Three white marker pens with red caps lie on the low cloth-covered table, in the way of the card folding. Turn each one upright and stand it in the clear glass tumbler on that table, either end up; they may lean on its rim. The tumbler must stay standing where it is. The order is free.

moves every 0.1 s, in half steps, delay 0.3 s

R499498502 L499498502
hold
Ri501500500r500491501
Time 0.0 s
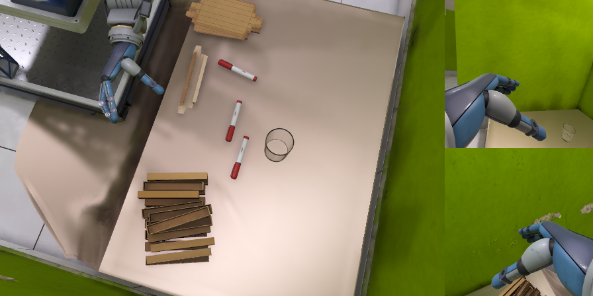C572 R457663323553534422420489441080t513490603i518589604m503590605r489590602e435574377 L511651468504543410404526508081t513510603i518411604m503411605r489410602e455567498

Rm501500500r500464495 L498498499
Ri502500500m502500500r502446473
Rr502455456
Rr502478459
Rr501496477
hold
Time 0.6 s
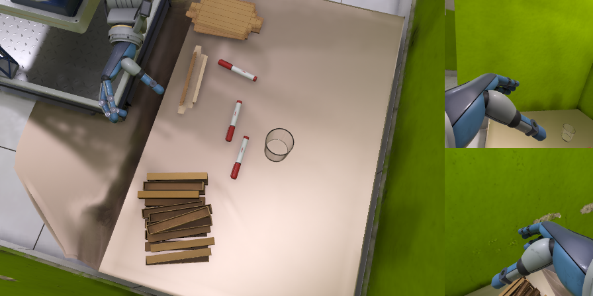C572 R457663323553534422420489441080t513490603i519589604m504590605r489556598e435574377 L511651468504543410404526508081t513510603i518411604m503411605r489410602e455567498

Rt500501500i500499500m500499500r500500497
R508512506499496504500t500512501i500485501m500488500
R523534517498490512500
R538552527497484519500t500515501i500487500m500488500
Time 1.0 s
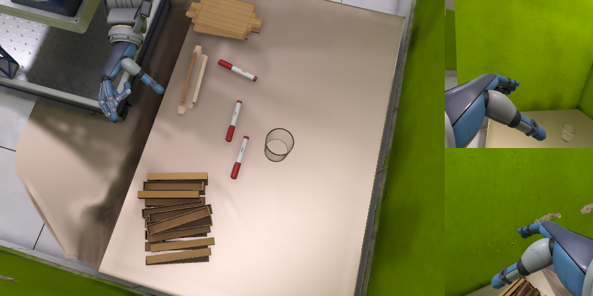C572 R457663323553534422420489441080t513489603i520589604m505590605r492534557e435574377 L510651468504543410404526508081t513510603i518411604m503411605r489410602e455567498

R545562533495478525500t500511500i500496500m500489500
R547562537492474528500t500506500i500495500m500495500
R548560536494474529500t500504500m500495500
R547556534495476527500t500505500i500497500m500499500
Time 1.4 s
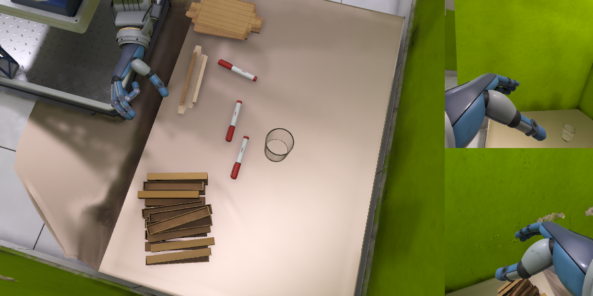C572 R461670327556537426426483436062t513501604i520574605m505578605r491534556e442580375 L511651468504543410404526508081t513510603i518411604m503411605r489410602e455567498

R544552532495474527500t501515499i500494500m500494499r500500498
R542550530494474529500t500506500i500497500m500497500r500500499
R542548530495474530500t500497500i500501500m500499500r500500501
R544546529494474529500i500503500r500500501e531538513
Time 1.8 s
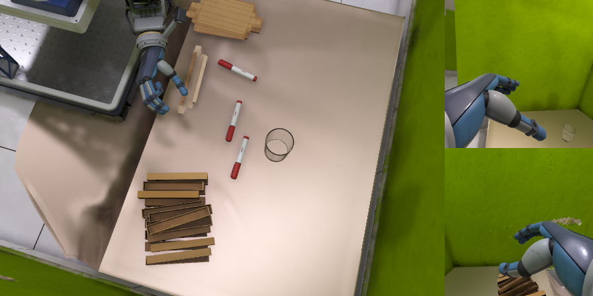C572 R473685335560547436447464423048t513510605i520570605m505571605r491534555e458596376 L510651468504543410404526508081t513510603i518411604m503411605r489410602e455567498

R541546529494474529500
R541544529495476527500
R539542528495476527500
R539542525495474530500
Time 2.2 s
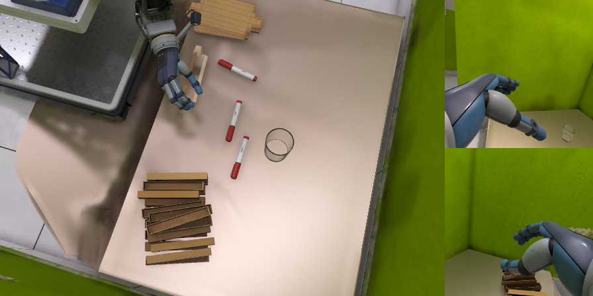C572 R483696342560558445472451417046t513511605i520569605m505569605r491534555e465605380 L510651468504543410404526508081t513510603i518411604m503411605r489410602e455567498

R539542528495474530500
R539542528494474529500
R536542525494474529500
R535540524495476527500
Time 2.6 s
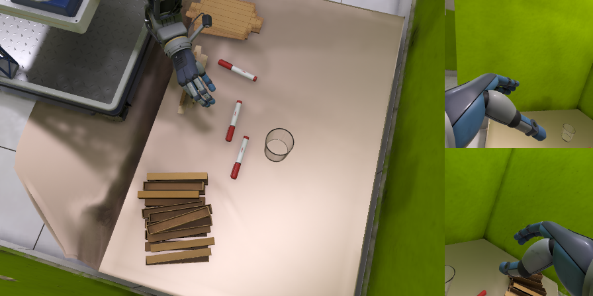C572 R490705348556568453496445417047t513509605i520570605m505569605r491534555e469609384 L511651468504543410404526508081t513510603i518411604m503411605r489410602e455567498

R536540525495476527500
R536542525495474530500
R533542523495474530500
R533540523495474527500
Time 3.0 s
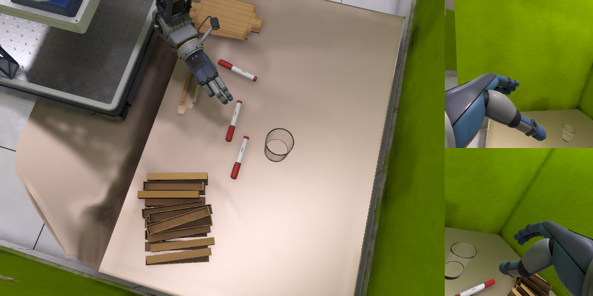C572 R498715353549577459524443421047t513509605i520570605m505569605r491534555e473614389 L511651468504543410404526508081t513510603i518411604m503411605r489410602e455567498

R532540521495476527500
R530542523494476529500
R529542522494474529500
R527542520494474529500
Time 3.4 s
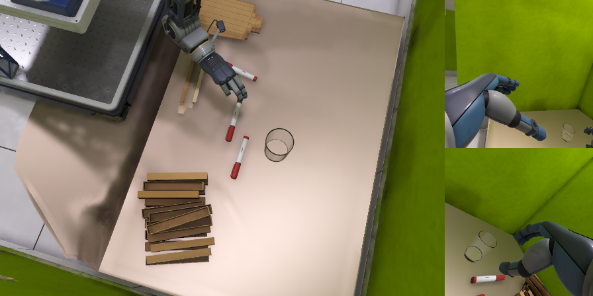C572 R506725359538585465550449430047t513509605i520570605m505569605r491534555e476618394 L511651468504543410404526508081t513510603i518411604m503411605r489410602e455567498

R524544518495476530500
R523546519497474529500
R520548517495474527500
R514550514494476529500
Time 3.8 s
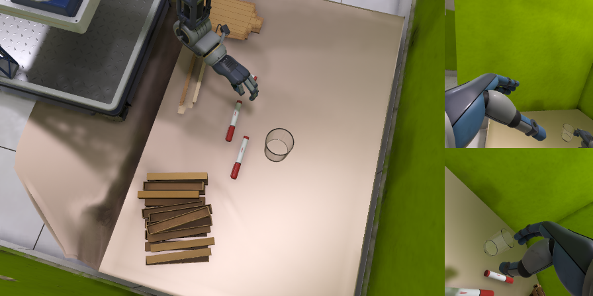C572 R512734363525591466572459444047t513509605i520570605m505569605r491534555e478622399 L511651468504543410404526508081t513510603i518411604m503411605r489410602e455567498

R511552512494476529500
R502552507495478525500
R493550505497482519500
R492534501498490512500
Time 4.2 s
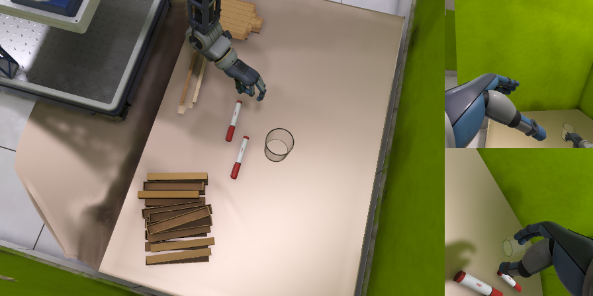C572 R516747367509593466590477463047t513509605i520570605m505569605r491534555e481630403 L511651468504543410404526508081t513510603i518411604m503411605r489410602e455567498

hold
hold
hold
hold
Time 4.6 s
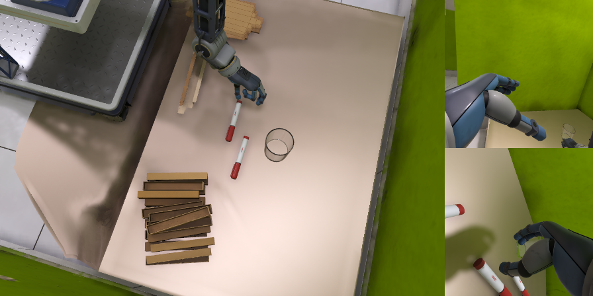C572 R515756368502593464596488474047t513509605i520570605m505569605r491534555e481635404 L511651468504543410404526508081t513510603i518411604m503411605r489410602e455567498

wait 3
R483514496
R467534493
R463548495
R470552495t500506500i500495500m500495500
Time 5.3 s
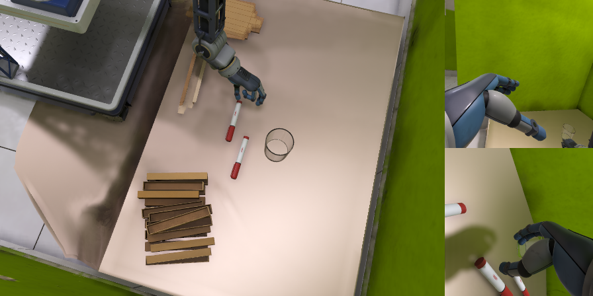C572 R515756368502593464596488473047t513509605i520570605m505569605r491534555e481636403 L511651468504543410404526508081t513510603i518411604m503411605r489410602e455567498

R483546496
R491532498i500495500m500495500
R497516500t500503500i500498500m500498500
Rt502515497i500492499m500493498r500500498
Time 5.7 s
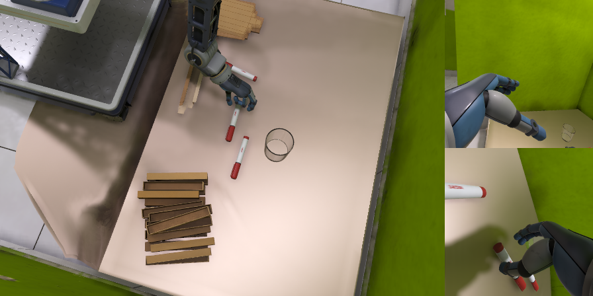C572 R508767367502593464596488473043t513511605i520568605m505567605r491534555e481647401 L511651468504543410404526508081t513510603i518411604m503411605r489410602e455567498

Rt504528492i499486497m500487496
Rt506533489i499484496m500485495r500500497
R500504497t503492502i500504501m500504502r500500502
Rt501481505i501508502m500508503r500500502
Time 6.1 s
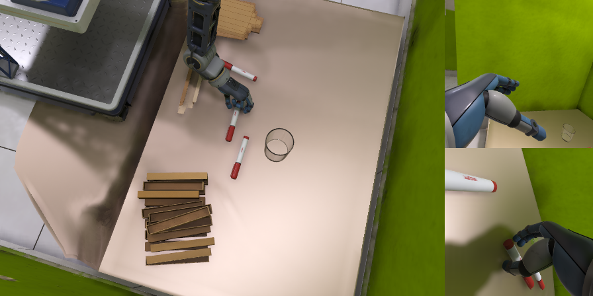C572 R507769367501593464596489473031t510518604i520561605m505561604r491534554e481648401 L510651468504543410404526508081t513510603i518411604m503411605r489410602e455567498

Rt500479504i501509502m500509503
Rt500479503m500504501
Rt501479502i500501500m500500499
Rt502479502i500499500
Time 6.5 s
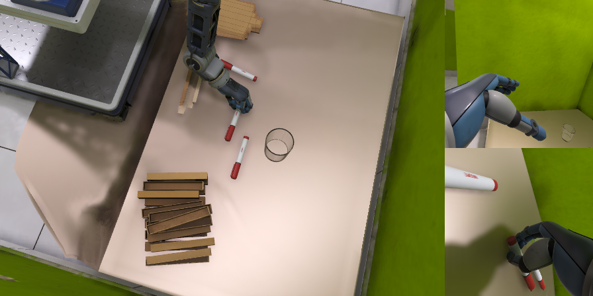C572 R508769367503593464596487473022t513527602i520561605m505562605r491534555e481648401 L511651468504543410404526508081t513510603i518411604m503411605r489410602e455567498

R492504501t503481501i500498500m500499500
R492498501t504482501
R493496499
R496496499t505491500
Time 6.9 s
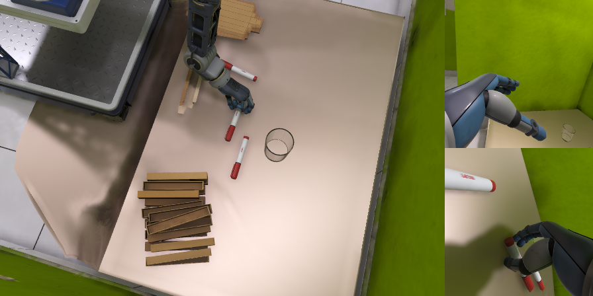C572 R508769366502593464596487473033t510518604i520564606m505563605r491534555e481648401 L511651468504543410404526508081t513510603i518411604m503411605r489410602e455567498

Rt504496500
Rt503501500
Rt501498500i500494500m500495500
Rt500502500m500494500
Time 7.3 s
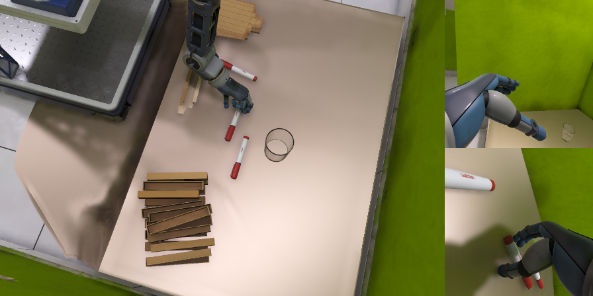C572 R507768366502593464596488473046t513504605i520563606m505563606r491534555e481647401 L511651468504543410404526508081t513510603i518411604m503411605r489410602e455567498

Rt499503500i500493500m500494500
Ri500493500m500494500
Rt500504500i500493500m500494500
Rt500504500i500493500m500494500
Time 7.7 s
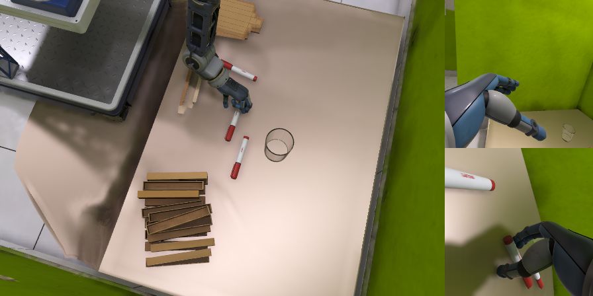C572 R507768366502593464596488473040t513504605i520557606m505558606r491534555e481647401 L510651468504543410404526508081t513510603i518411604m503411605r489410602e455567498

Rt500505500i500493500m500494500
Rt500505500i500493500m500494500
Rt500507499i499493499m500494499
Rt500507500i499492499m500494500
